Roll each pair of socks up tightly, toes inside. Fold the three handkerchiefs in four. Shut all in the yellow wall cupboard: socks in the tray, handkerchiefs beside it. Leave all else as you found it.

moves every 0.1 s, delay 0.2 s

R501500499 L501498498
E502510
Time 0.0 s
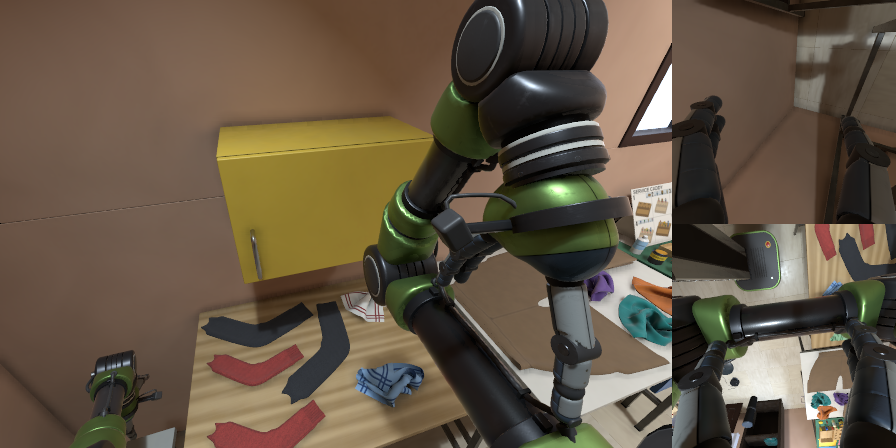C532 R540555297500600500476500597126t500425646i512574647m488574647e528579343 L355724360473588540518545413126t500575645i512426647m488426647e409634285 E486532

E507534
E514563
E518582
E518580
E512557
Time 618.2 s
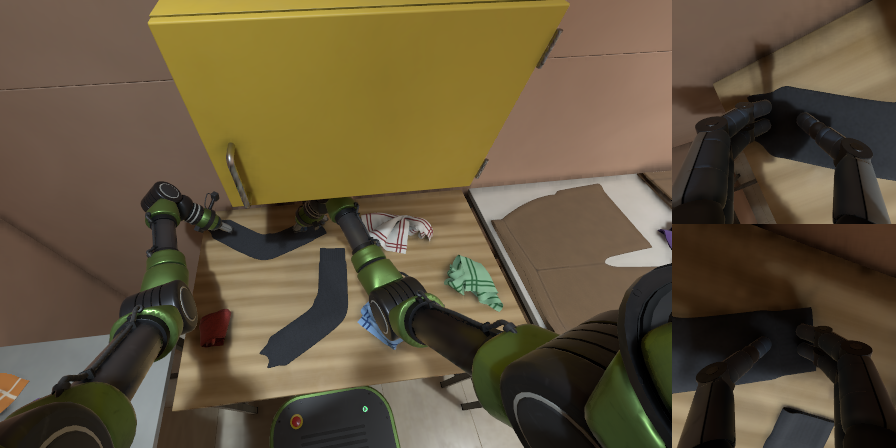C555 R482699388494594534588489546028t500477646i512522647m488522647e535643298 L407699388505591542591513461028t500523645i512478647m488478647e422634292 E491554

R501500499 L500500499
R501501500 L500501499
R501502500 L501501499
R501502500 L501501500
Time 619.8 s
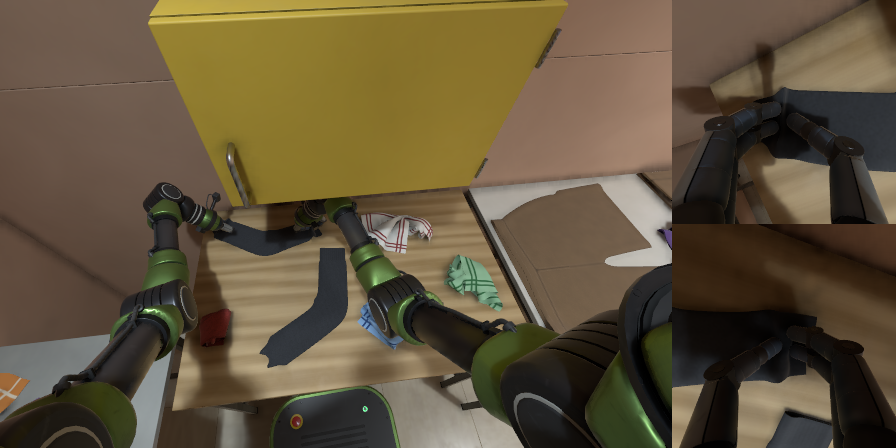C555 R481700389494594534588489546005t500489642i512511644m488512644e534642299 L408700389505590542591513462006t500511643i512489644m488488644e422634293 E491554

Rt500503499i500497499m500496499 Lm500504500
R498503498m500496500 L504503498t500498500i500503500m500504500
Rt500502500 Lt500498500
R498502498i500498500 L504503498t500497500m500503500
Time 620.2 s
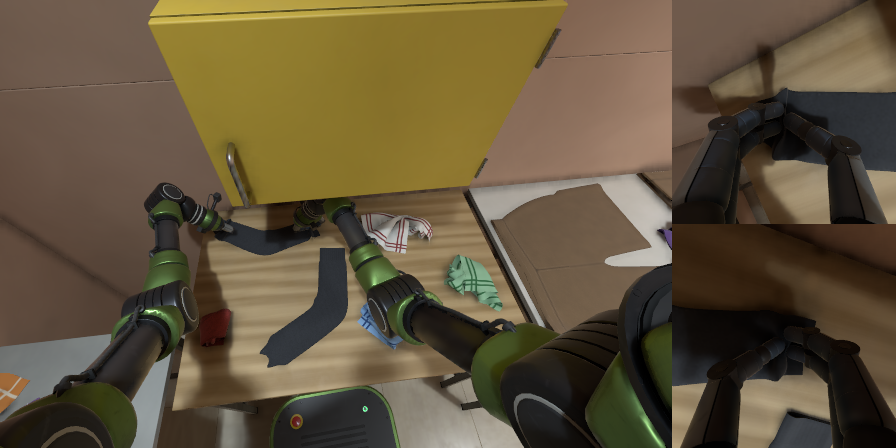C555 R480700389494594534588489546000t500493641i512508644m488509643e534642299 L409700389504590542591514462000t500508642i512492644m488491644e422634293 E491554

Rt500502500 Li500503499m500504500
R499503498i500498500m500498500 Lt500497499
Rt500503499m500497500 Li500503499
Lt500497499m500504499
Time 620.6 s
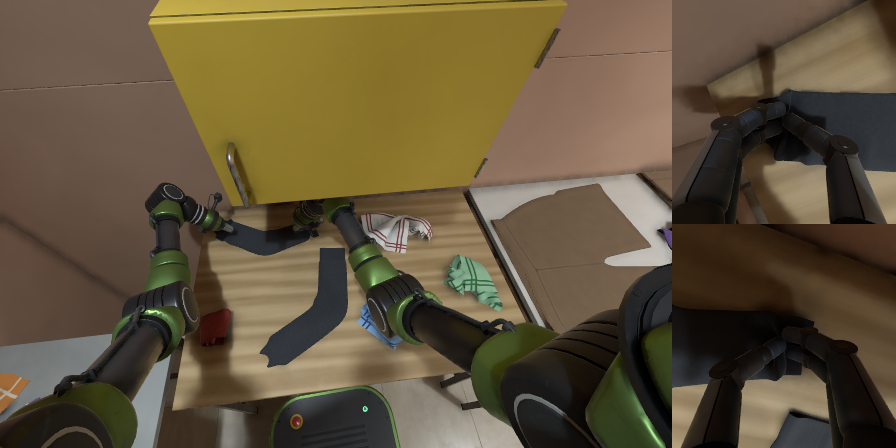C555 R479700389494594534588489546000t500494642i512506644m488508643e534642300 L409700389504590543591514462000t500506642i512494644m488492644e423634293 E491554

hold
Ri500498500 L502504498
Rm500496500
hold
hold
Rt500503499
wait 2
R500499497505500501500 L502499497501500499500
R501494496510500501500 L502494496503500499500
R501490494514501501500i500498499 L502490496504499499500
R501486494515501501500t500504499m500496499 L501486496505499499500t500497499i500503499m500505499
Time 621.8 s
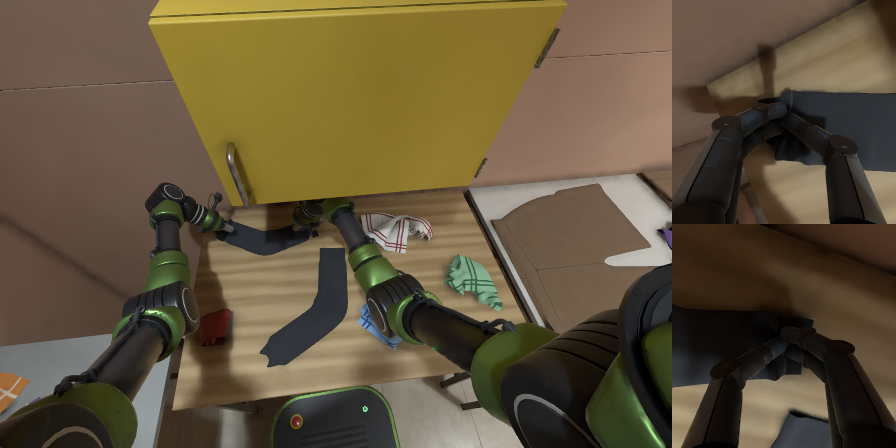C555 R479700389494594534588489546000t500494642i512505644m488508644e534642299 L409700389504590543591514462000t500506642i512494644m488492644e423635292 E491554

R500484494516501501500 L501484495505499500500t500499500i500501500m500502500
R501485495516501500500 L500484495505500500500t500502501i500498501m500500501
R501486496516501500500m500495498 L501485496505500500500i500498501
R501486495515501500500i500498499 L501484496505500499500t500501501i500499501
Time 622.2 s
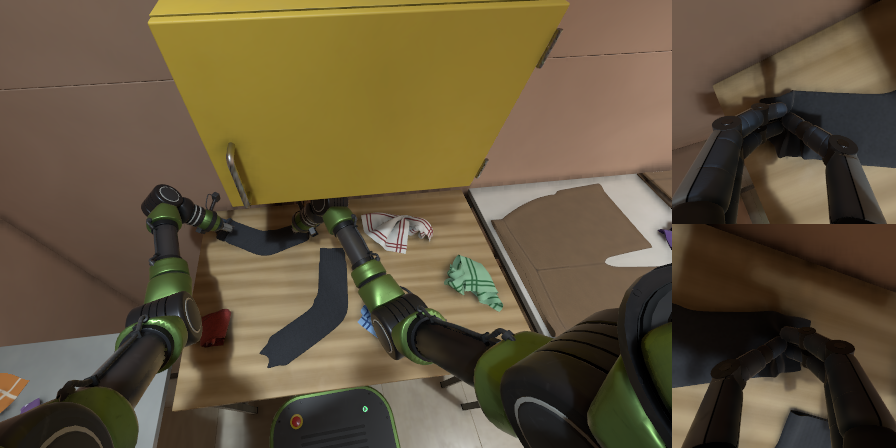C555 R475698391494587549589482542000t500495642i512505644m488508645e532650293 L405698391505588547592515463000t500507643i512494644m488493645e419640291 E491554

R501485494515500501500t500504498 L501484494506500499500m500501500
R501484491514500501500 L501483492506500499500
R501483489514500502500 L501482490506500500500t500498499i500502499m500502499
R500483489513500501500 L501482490506500500500t500500501i500501501m500500501
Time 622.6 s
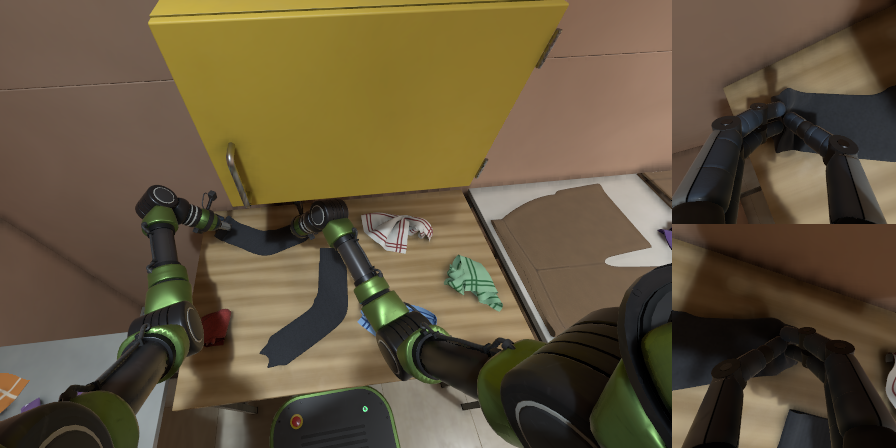C555 R480692386494577563589475538000t500495643i512505644m488508645e539652281 L410691386505585552592516464000t500508644i512493645m488493645e425641284 E491554

R501488492510500501500 L500487492t500499502i500502502m500502502
Lt500499502
Li500500501m500500501
Lt500496498i500504498m500504498
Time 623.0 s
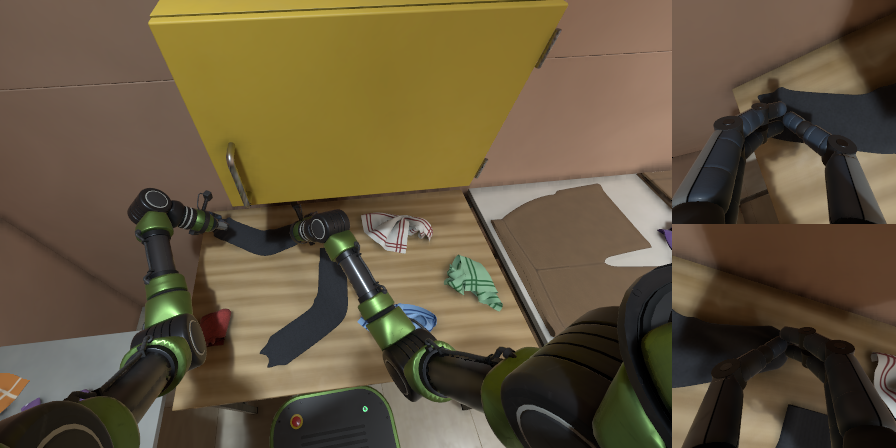C555 R479686384493567574589471535000t500495642i512505644m488508645e542654274 L410686384506582558592518465000t500508645i512494646m488493646e426644279 E491554

Lt500492497i500507497m500507497
Lt500489495i500510496m500509496
Lt500493497i500506498m500506498
Lt500499500i500501500m500501500
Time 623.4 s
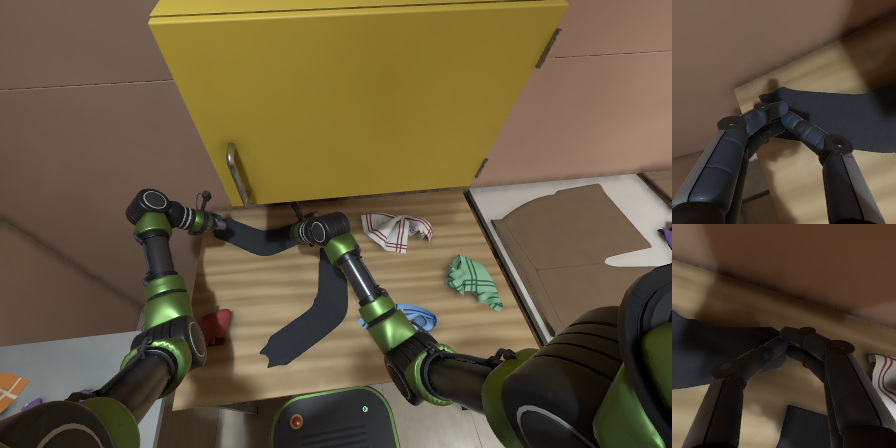C555 R479686383493566575589471534000t500495642i512505644m488508645e543655273 L409685383506581558592518465000t500505645i512496646m488496646e426645279 E491554

hold
Lt500499500
Lt500499499
Li500501499
hold
Lt500498499i500502499
Lm500502499
Lt500497499
hold
hold
Lt500498499
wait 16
L502502500497500499500t500499499i500501499m500501499
L502505502493501499500t500501500i500498500m500498500
L503507503490501498500t500508501i500492500m500492500
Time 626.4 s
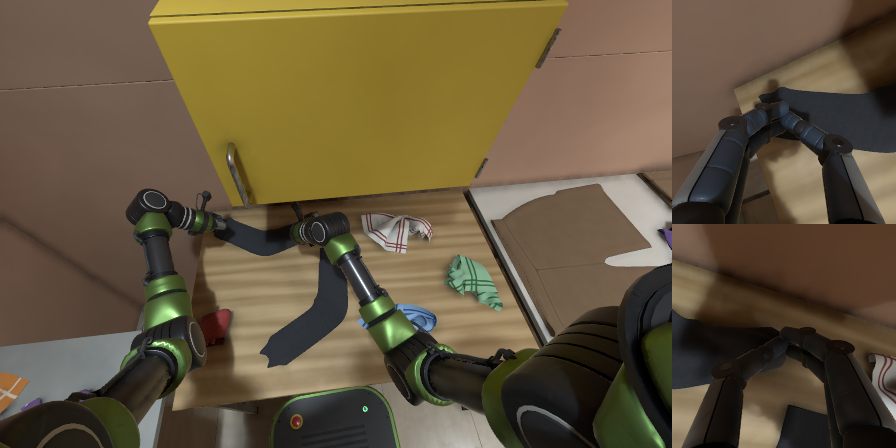C555 R479686383493566575589471534000t500495642i512505644m488508645e542655273 L409685383506581558592518465000t500505645i512496646m488496646e426645279 E491554

L503508503489501498500t500505501i500495500m500495500
L504508502489501498500t500510500i500490500m500490500
L504508503489501498500t500504500i500496500m500496500
L503508503489501498500t500509500i500491500m500491500
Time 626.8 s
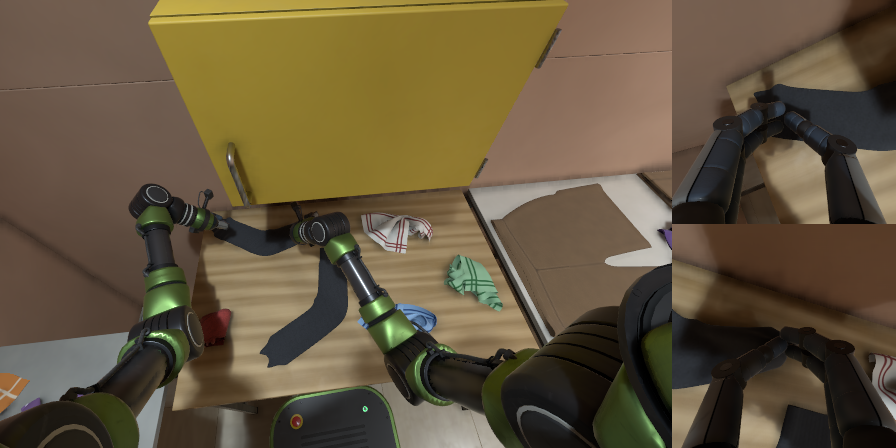C555 R479686383493566575589471534000t500495642i512505644m488508645e542655273 L410688384508586550592513463002t500510645i512491646m488491646e425641284 E491554

L503508503489501499500t500504500i500495500m500495500
L503509502491500501500t500507500i500492500m500492500
L502509502492500503500t500504500i500496500m500496500
L502510502493500504500t500506500i500494500m500493500
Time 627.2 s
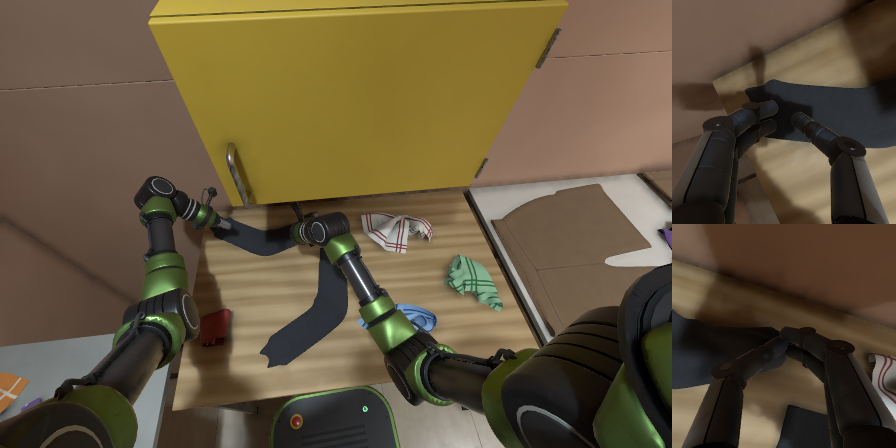C555 R479686383493566575589471534000t500495642i512505644m488508645e543655273 L411691385510592539592506461017t500518645i512484646m488484646e423636290 E491554

L502510503493500505500m500496500
L502510503493500506500t500506500i500494500m500494500
L501510503493500506500
L501509502
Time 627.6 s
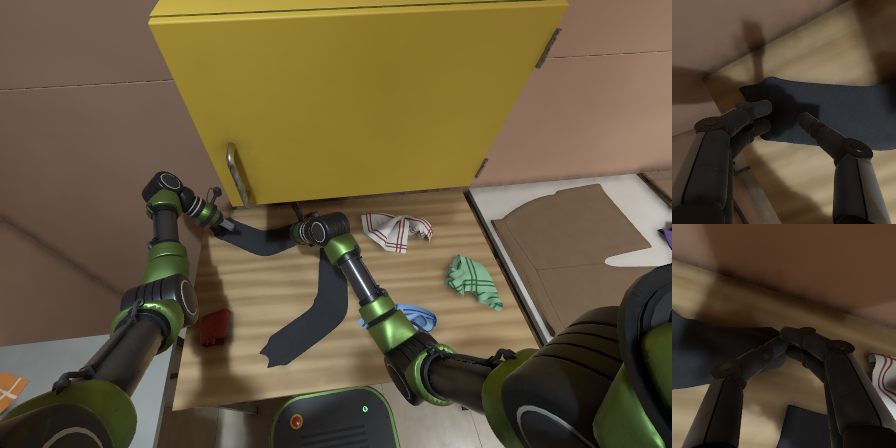C555 R480686383493566575589471534000t500495642i512505644m488508645e543655273 L411695386507595530591506460030t500524645i512478646m488477646e423631296 E491554

L501508500
L501505499499500501500
hold
hold
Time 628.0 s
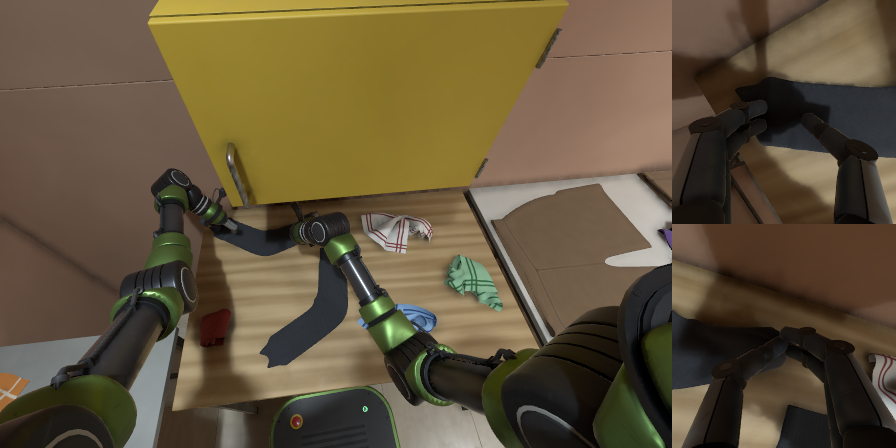C555 R479686383493566575589471534000t500495642i512505644m488508645e542655273 L411699387502597524591508460038t500528645i512474646m488473646e423627300 E491554

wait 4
L501500498
L501501499
L501502499
L501503500
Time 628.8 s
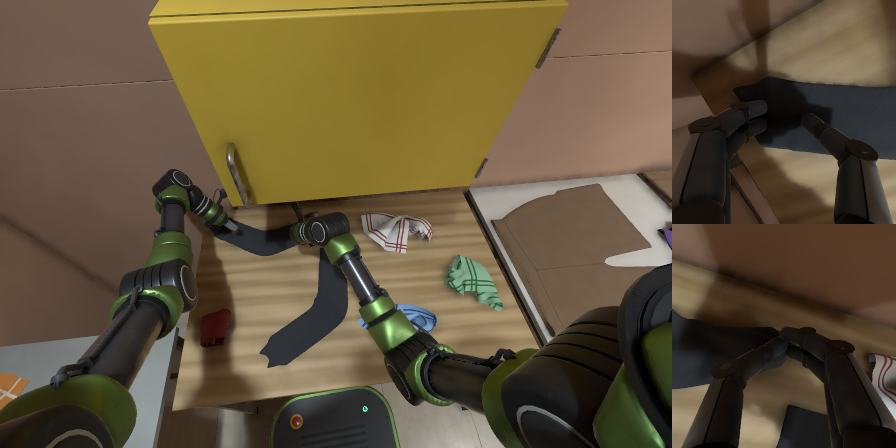C555 R479686383493566575589471534000t500495642i512505644m488508645e542655273 L411699387502597524591508460038t500528645i512473646m488473646e423627300 E491554

L500504499
L500503499
Lt500501501
hold
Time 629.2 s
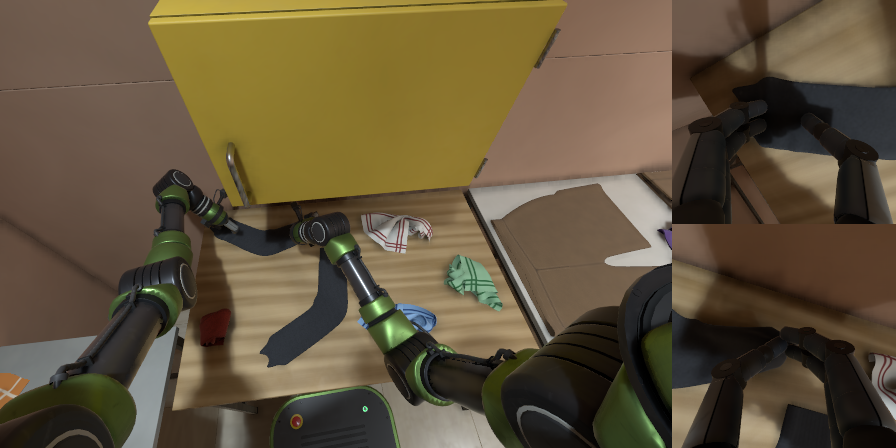C555 R479686383493566575589471534000t500495642i512505644m488508645e542655273 L411700387502597524591508459037t500528645i512473646m488473646e422626301 E491554

hold
L501503499t500496499i500504499m500504499
L502503498t500490498i500507499m500507499
Lt500487496i500510498m500510498
L502502498t500489497i500509498m500509498
L502502498t500492498i500508498m500508498
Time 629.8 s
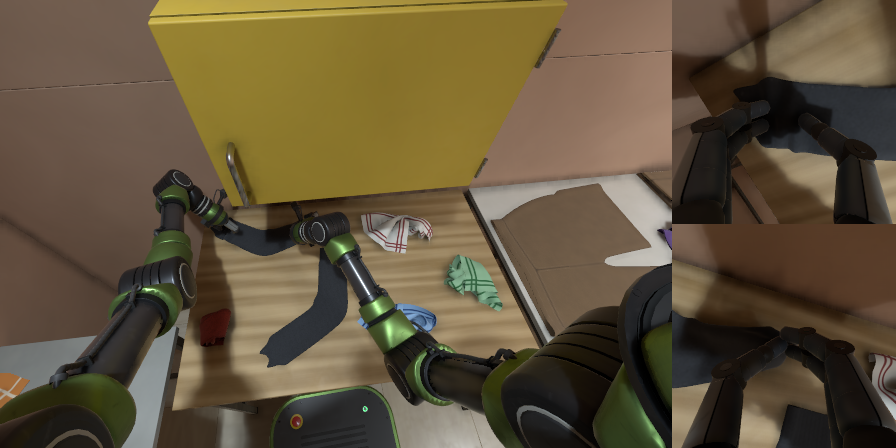C555 R479686384493566575589471534000t500495642i512505644m488508645e542655273 L411700387502597524591508459028t500522644i512478646m488477646e422626301 E491554

L503501498t500494499i500506499m500506499
L503501498m500505500
L503502498t500496500i500504500m500505500
L503502498t500497500i500504500
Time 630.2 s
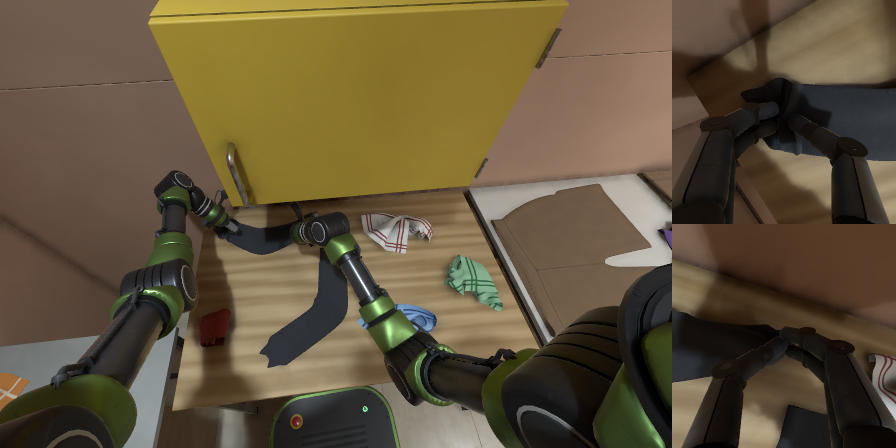C555 R479686383493566575589471534000t500495642i512505644m488508645e543655273 L412700387502597524591508459009t500512641i512487644m488486643e423627300 E491554

L503502498t500497500i500504500m500504500
L503503498t500497499i500504499m500504500
L503503498t500497499
L503503498t500496499i500503499m500503500
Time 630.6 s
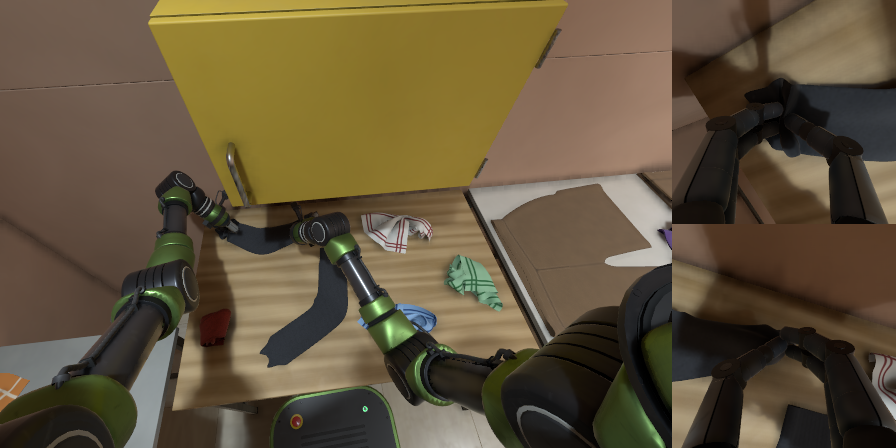C555 R479686383493566575589471534000t500495642i512505644m488508645e542655273 L412700387501597524591509460001t500509641i512491644m488490643e423627300 E491554

L504503497t500497500
hold
L504503497t500497500i500503500m500503501
Lt500497499
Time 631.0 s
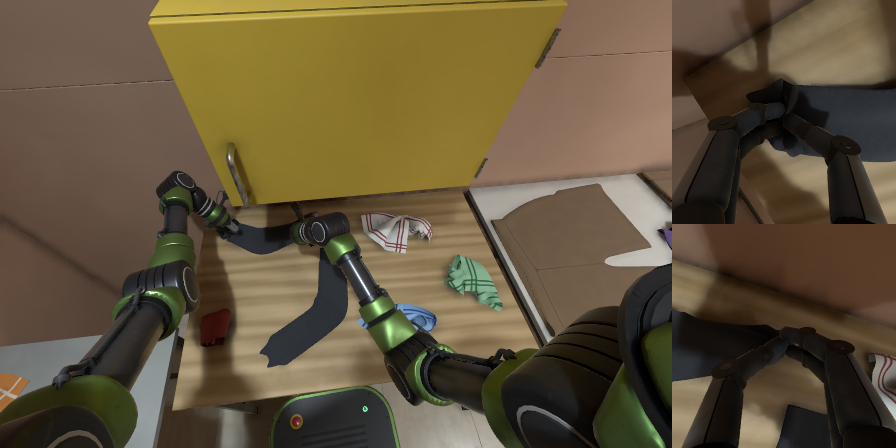C555 R479686383493566575589471534000t500495642i512505644m488508645e542655273 L413701387501597524591509460000t500507641i512492643m488492643e424627300 E491554

L504504497i500504499m500504500
L503504497t500496499m500504500
Li500504499
Lm500504500
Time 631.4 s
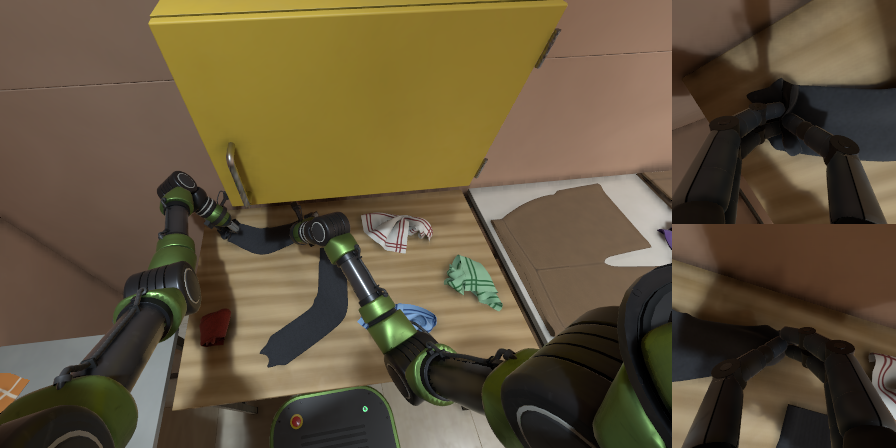C555 R479686384493566575589471534000t500495642i512505644m488508645e542655273 L413700387501597524591509460000t500507642i512492644m488492643e424628300 E491554

Lt500495498i500505498m500505499
hold
Li500505498
hold
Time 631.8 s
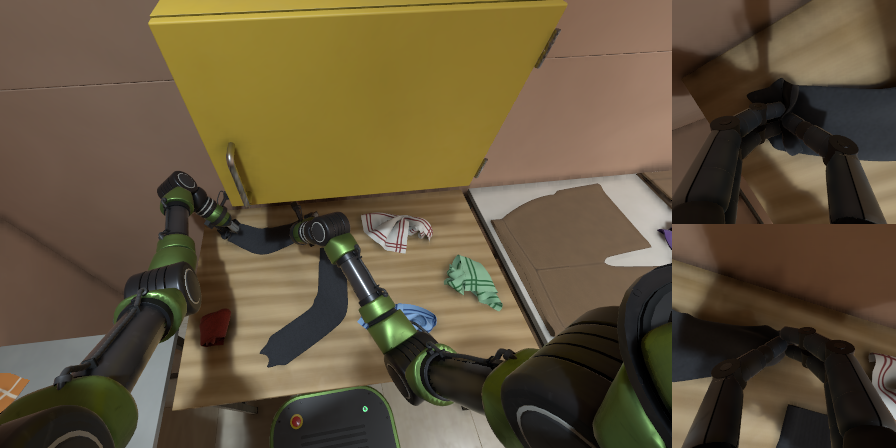C555 R479686384493566575589471534000t500495642i512505644m488508645e542655274 L413700387501597524591509460000t500506642i512493644m488492643e424628300 E491554

hold
hold
hold
hold
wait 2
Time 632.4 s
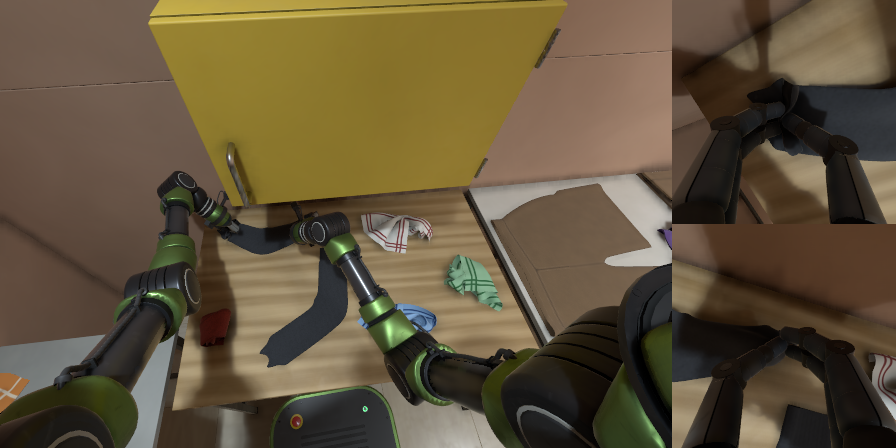C555 R479686384493566575589471534000t500495642i512505644m488508645e542655273 L413700387501597524591509460000t500506642i512493644m488492643e424628300 E491554

hold
hold
hold
hold
hold
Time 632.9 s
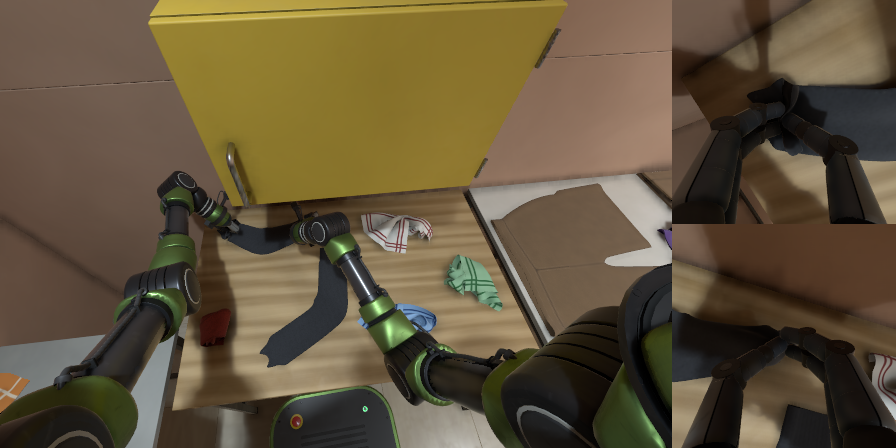C555 R479686384493566575589471534000t500495642i512505644m488508645e542655273 L413700387501597524591509460000t500506642i512493644m488492643e424628300 E491554

hold
hold
hold
hold
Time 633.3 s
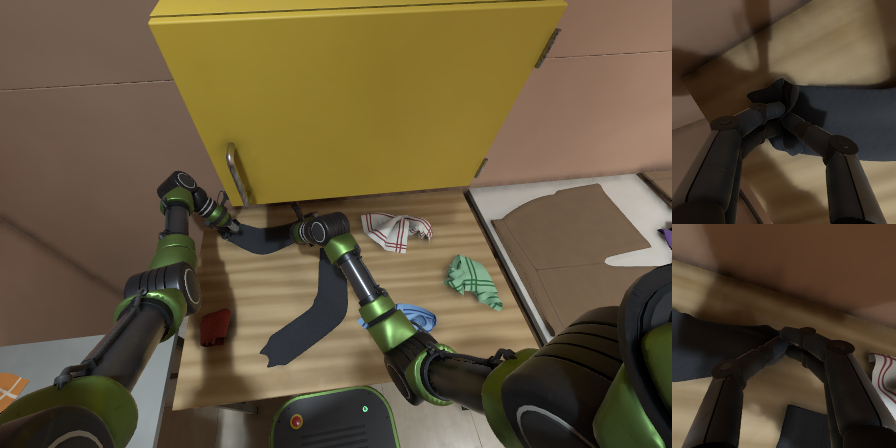C555 R479686384493566575589471534000t500495642i512505644m488508645e542655273 L413700387501597524591509460000t500506642i512493644m488492643e424628300 E491554

hold
hold
hold
hold
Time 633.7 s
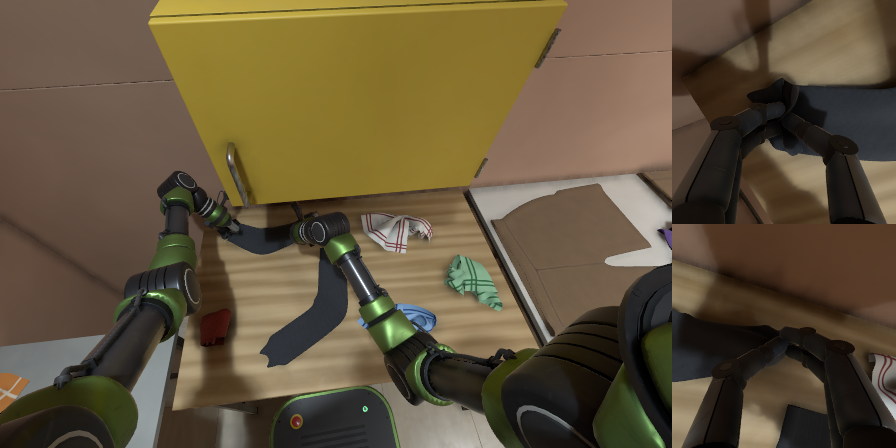C555 R479686384493566575589471534000t500495642i512505644m488508645e542655273 L413700387501597524591509460000t500506642i512493644m488492643e424628300 E491554

hold
hold
hold
hold
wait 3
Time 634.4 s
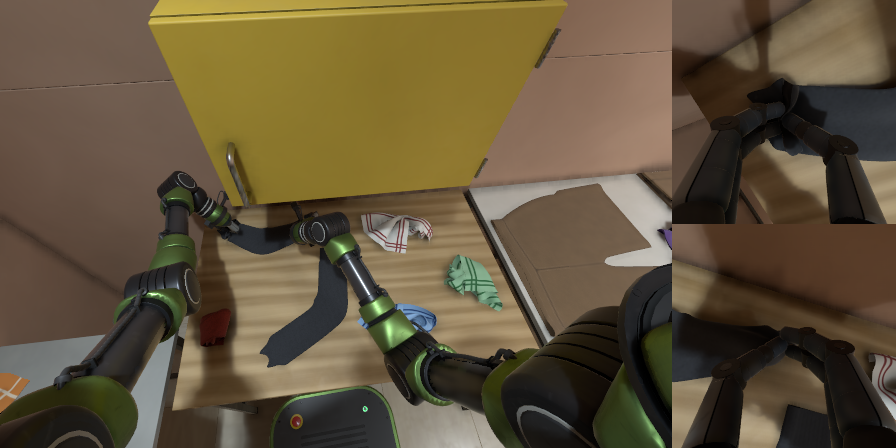C555 R479686384493566575589471534000t500495642i512505644m488508645e542655273 L413700387501597524591509460000t500506642i512493644m488492643e424628300 E491554

hold
hold
hold
hold
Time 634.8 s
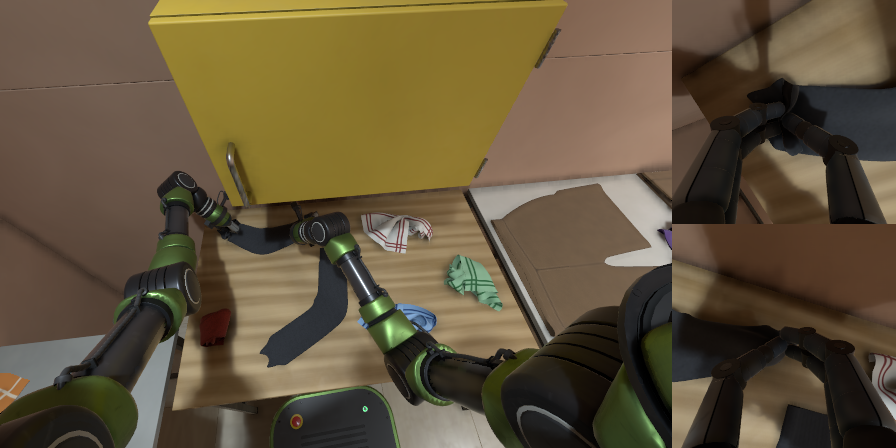C555 R479686384493566575589471534000t500495642i512505644m488508645e542655273 L413700387501597524591509460000t500506642i512493644m488492643e424628300 E491554

L504500496502499498500
L505497495504499497500
L506493494506500496500
L506490494507500496500m500505499
L506488495508500497500
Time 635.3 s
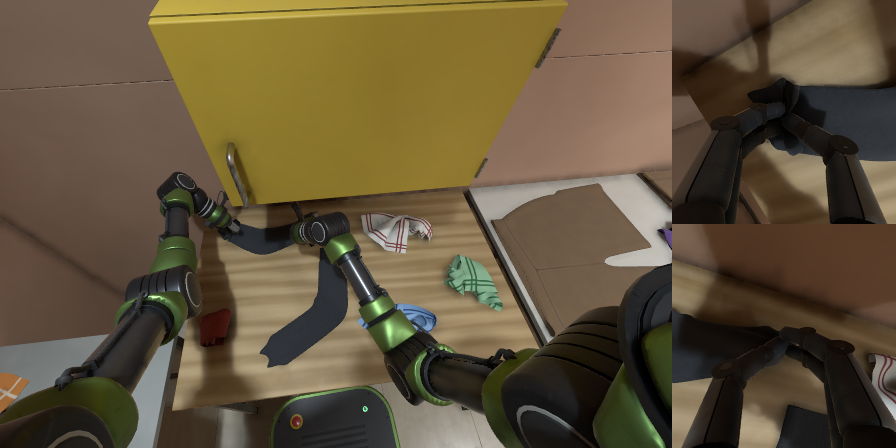C555 R479686383493566575589471534000t500495642i512505644m488508645e542655273 L414700386502597526591509460000t500506642i512493644m488493644e425630298 E491554

L507488494508500497500
L507488495508500497500i500505499
R501499499 L506487495507500496500t500494498
R501497498502500500500 L505485493508499498500i500505498m500505498
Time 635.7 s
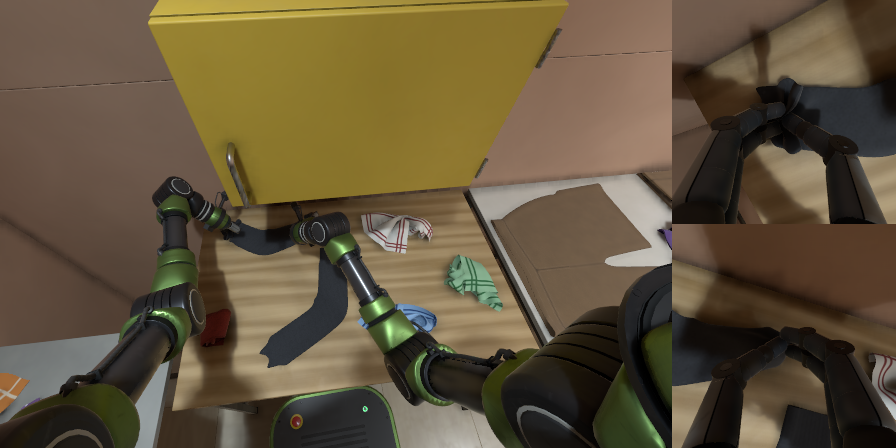C555 R480686383493566575589471534000t500495642i512505644m488508645e543655273 L416697385506594534592508461000t500506642i512493644m488493644e426636291 E491554

R501495496503500500500 L504483490508499499500i500505498
R501493495504500500500 L504480489509499500500i500506498m500506498
R501492494505500501500 L504479488510500501500
R501493495505500501500 L504479488510500501500t500493497
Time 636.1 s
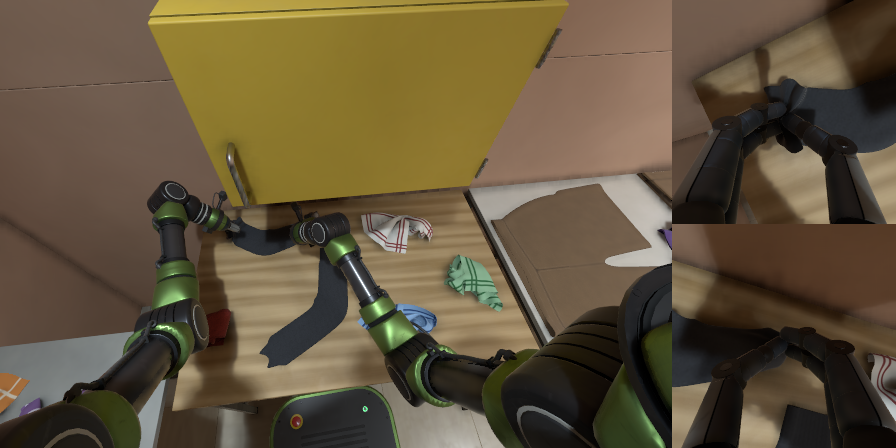C555 R480685383493565576589470534000t500495642i512505644m488508645e543655272 L418692383508591542592509462000t500506643i512493645m488493644e427641285 E491554

R501493494506500500500 L503481488509500501500
R501491492506500500500 L502482487509499501500m500506498
R500489488507500500500 L502483485508499500500
R500487485507500501500 L502484483508499500500
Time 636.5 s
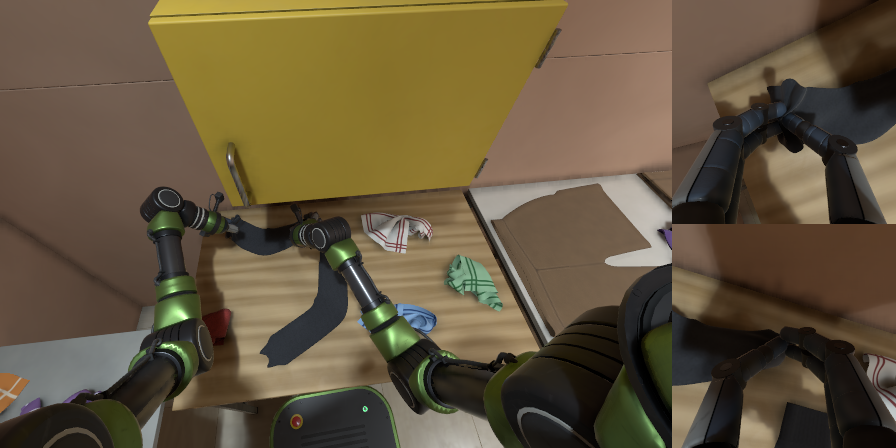C555 R480683382493560579590469532000t500495642i512505644m488508645e544656270 L419686380507586551592514464000t500506643i512494645m488493645e430646277 E491554

R500486483507500501500 L502484483507500500500
R501486483507500501500 L502485483507500501500
R501486483507500501500 L502485482507500501500
R501487479 L502486479506500500500
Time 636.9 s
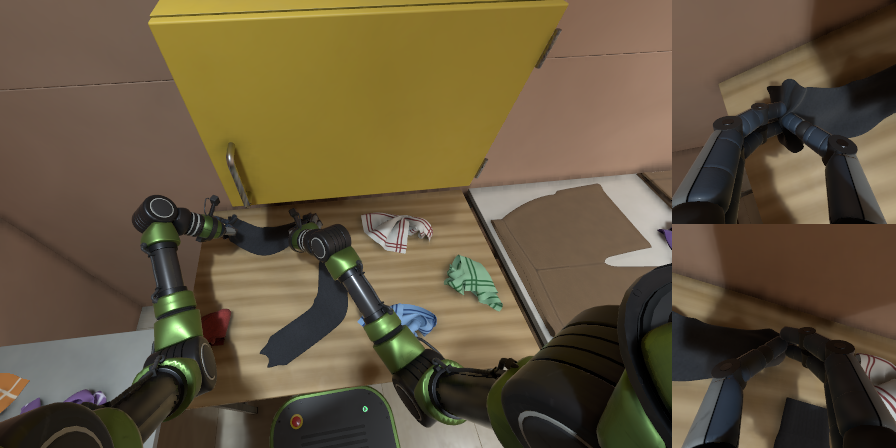C555 R480679378492554584590467529000t500495642i512505644m488508645e546657265 L419680375506581559592517466000t500507643i512494645m488493645e432650270 E491554

R501487475 L501486475506500500500
R501487471 L501486472505500500500
R501487470 L501487471505500500500
R501490471499500500500 L502490472
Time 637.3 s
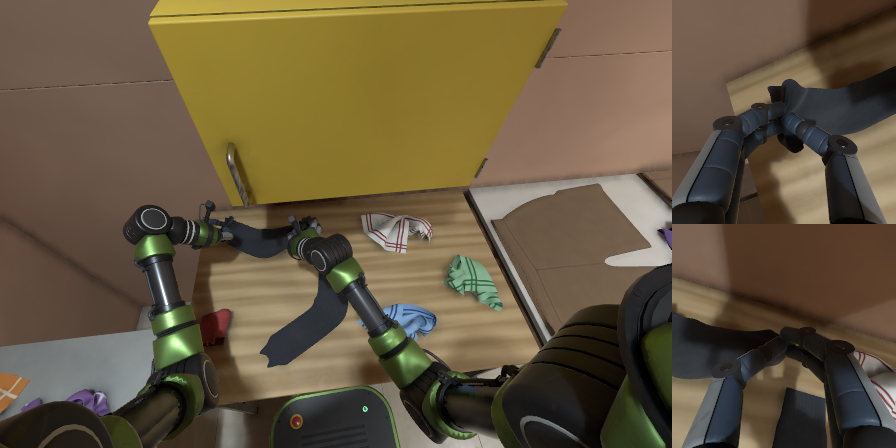C555 R480675371492549587590466528000t500495642i512505644m488508645e550658259 L419676369506576565592520467000t500507643i512494645m488493645e434653262 E491554

R501492473497500500500 L502493474502500500500
R501494474496500500500 L501495476502500500500
R501496476496500499500 L501496478
R501498482 L501498484
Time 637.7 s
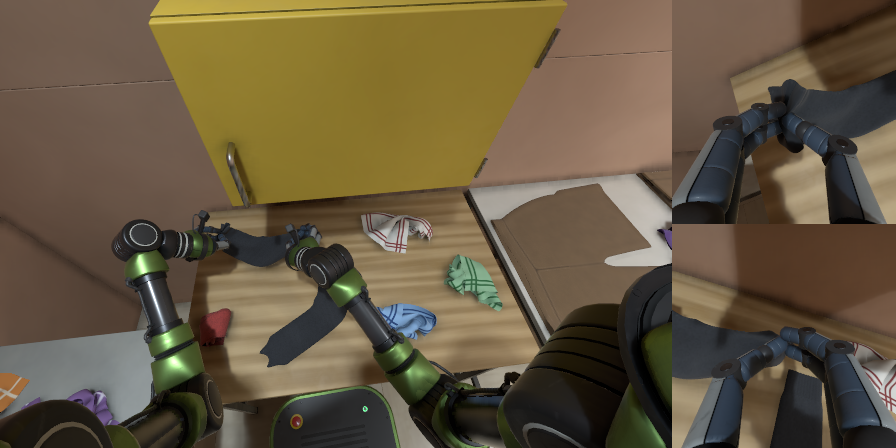C555 R480671362492550586590466528000t500495642i512505644m488508645e553658254 L420672360506573568592522468000t500507643i512494645m488493645e436656254 E491554

hold
hold
hold
hold
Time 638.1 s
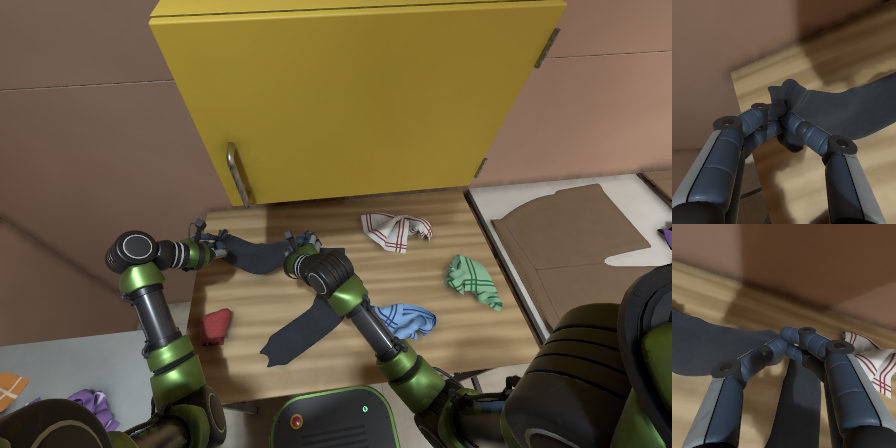C555 R480670356492553585590467529000t500495642i512505644m488508645e555658252 L420671354506572569592522469000t500507643i512494645m488493645e438657250 E491554

hold
hold
hold
B496497504
